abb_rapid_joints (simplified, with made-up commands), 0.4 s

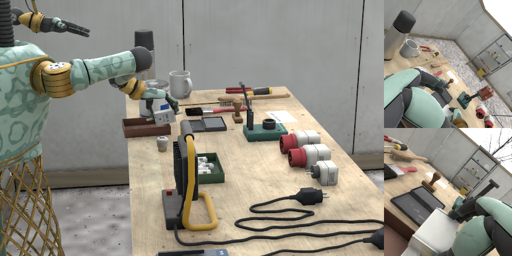R joints 100 26 59 102 42 85 -48, 500 -164 75, 31 -8 -95, 71 -64 29, 57, tips 12 6 105, 18 77 107, 3 75 105. L joints 144 75 59 129 117 25 -83, 370 79 342, -1 -99 -11, -95 -3 32, 81, tips 13 10 103, 18 -89 104, 3 -89 105. Torso joints 748. Camera -959 -1463 718, 73 59 -33, 63 -78 -2
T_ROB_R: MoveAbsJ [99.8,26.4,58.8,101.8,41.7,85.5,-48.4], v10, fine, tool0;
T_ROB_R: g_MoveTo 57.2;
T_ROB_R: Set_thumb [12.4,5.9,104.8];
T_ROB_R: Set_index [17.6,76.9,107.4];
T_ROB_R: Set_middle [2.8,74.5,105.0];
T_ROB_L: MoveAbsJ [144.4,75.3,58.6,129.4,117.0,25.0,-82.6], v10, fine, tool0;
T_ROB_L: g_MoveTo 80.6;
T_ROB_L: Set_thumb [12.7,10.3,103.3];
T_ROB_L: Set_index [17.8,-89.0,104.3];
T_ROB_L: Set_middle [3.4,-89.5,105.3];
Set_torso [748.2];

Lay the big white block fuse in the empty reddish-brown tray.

T_ROB_R: MoveAbsJ [96.4,8.0,62.7,88.4,47.3,89.1,-47.3], v300, fine, tool0;
T_ROB_R: g_MoveTo 41.9;
T_ROB_R: Set_thumb [15.1,38.9,97.9];
T_ROB_R: Set_index [16.7,61.7,108.5];
T_ROB_R: Set_middle [3.3,59.2,102.2];
T_ROB_L: MoveAbsJ [144.5,75.2,58.5,129.6,116.8,24.9,-82.4], v10, fine, tool0;
